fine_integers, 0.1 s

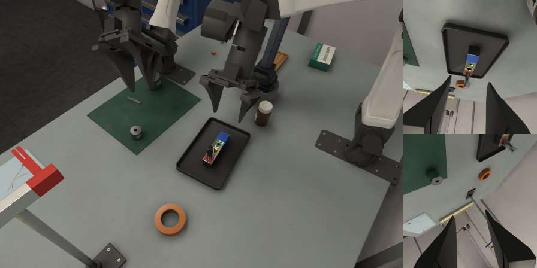R 274 -184 146, 69 47 -55, -24 87 43, 50. L 194 -3 93, 58 4 -81, -6 100 1, 60. Camera 582 162 559, -52 -32 -80, -54 84 2
27399,-18430,14640,-557,22260,6437,5036,19415,-295,9325,-645,25211,410,5985

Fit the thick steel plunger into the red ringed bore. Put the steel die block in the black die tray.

27398,-18429,14639,-556,22252,6426,5035,18455,-320,11398,-619,25213,501,5984
